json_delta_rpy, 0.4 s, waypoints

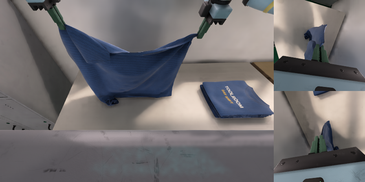R 565 -273 1222, 18 0 -98, -98 1 -18, 4. L 549 292 1265, 15 -1 -99, 99 1 15, 3. Base. Head 0 52. Camera 91 0 1432, 62 0 -79, 0 -100 0

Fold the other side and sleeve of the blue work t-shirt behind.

{"right": {"position": {"x": -4.6, "y": -10.9, "z": 67.1}, "rotation": {"roll": 0.0, "pitch": -2.6, "yaw": 0.1}, "grip": 0.02}, "left": {"position": {"x": 4.5, "y": -0.1, "z": 45.4}, "rotation": {"roll": 0.0, "pitch": -2.7, "yaw": 0.0}, "grip": 0.02}, "base": {"forward": 0.0, "left": -0.2, "turn_left": 0.0}}
